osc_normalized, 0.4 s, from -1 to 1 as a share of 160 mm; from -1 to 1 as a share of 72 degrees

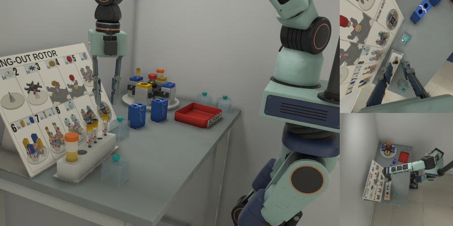R 509 299 160, 0 -1 -100, -73 -68 1, 32. Base. Camera -4 1139 468, 33 -88 -33, -92 -38 9

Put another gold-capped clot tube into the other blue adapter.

[-0.007, 0.035, -0.047, 0.000, 0.000, 0.000, 0.54, 0.000, 0.000, 0.000]
